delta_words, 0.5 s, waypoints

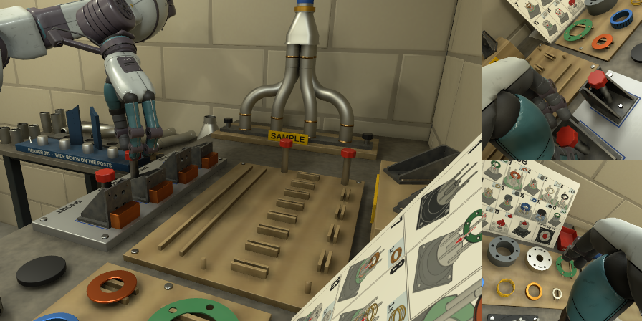R -341 -27 210, 0 100 0, 70 0 -71, 119, tips 21 -14 152, 30 130 154, 6 130 155. L -199 192 625, -1 100 0, -68 -1 73, 37, tips 22 -29 153, 33 -87 154, 9 -87 154. Base. Camera 295, 1 33 94, 100 -2 0

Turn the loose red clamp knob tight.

R left 1 near 1 tipaway 0 L left 1 near 1 tipaway 1 ccw 50 tipright 1 close 1t499500500i500501500m500501500 B500500500
